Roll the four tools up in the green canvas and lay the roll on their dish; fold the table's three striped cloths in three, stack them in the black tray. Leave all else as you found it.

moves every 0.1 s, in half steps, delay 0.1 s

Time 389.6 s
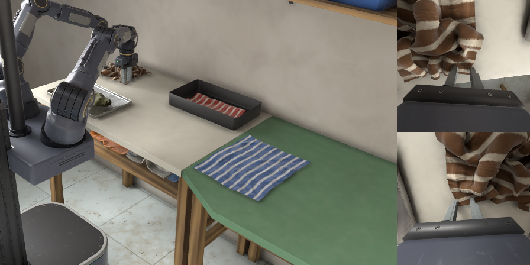C529 R431728774499600500552501585029e420651699 L395728804500600500420500440029e338640758

hold
R499500496
R499504496502502499500 L501502497
R499506496 L501506497
R500508496 L501508497
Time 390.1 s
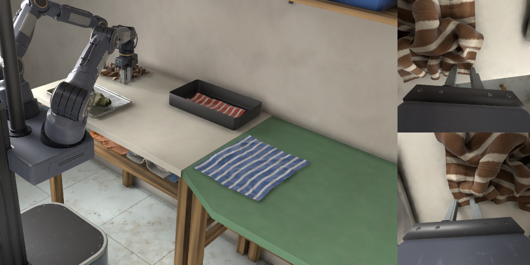C529 R431728774500600500553500585029e420651698 L395728804500600500420500440029e338640758

R500510496 L499506498499498498500
L499508498
R500510496499500498496 L499508498500500500496
L499506498
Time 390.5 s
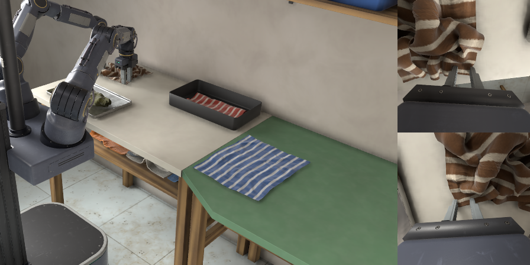C529 R431728774500600501553499585029e420651698 L395729804501600500421501439029e337640758

hold
R500508496
R501508497500500500495 L501506497500500500495
hold
